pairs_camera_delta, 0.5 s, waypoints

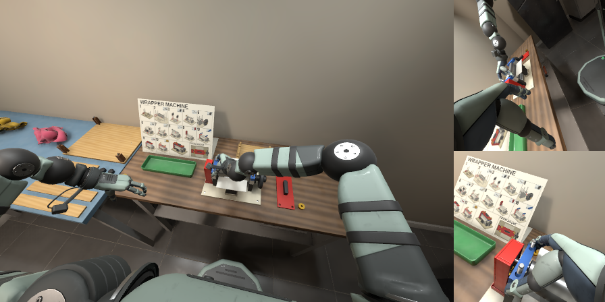R -51 70 684, -53 47 71, 18 -75 64, 76, tips 13 -5 104, 20 84 105, 5 84 105, -9 37 46. L -340 156 526, -1 66 75, -97 19 -17, 81, tips 13 9 104, 20 -88 105, 5 -88 105, -8 -34 55. Base. Camera 685, 0 -66 -75

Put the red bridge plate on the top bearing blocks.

R: position x=+0 y=+0 z=+0 grip=+5 thumb thumb_x=-1 thumb_y=-5 thumb_z=+0 index index_x=+0 index_y=+4 index_z=+0 middle middle_x=+0 middle_y=+5 middle_z=+1 ring ring_x=+0 ring_y=-2 ring_z=+7 | L: position x=+0 y=+0 z=+0 rotation rx=+0.0 ry=+0.0 rz=+0.0 thumb thumb_x=+0 thumb_y=+0 thumb_z=+0 index index_x=+0 index_y=+0 index_z=+0 ring ring_x=+0 ring_y=+0 ring_z=-1 | base forward=+0 left=+0 turn_left=+0.0
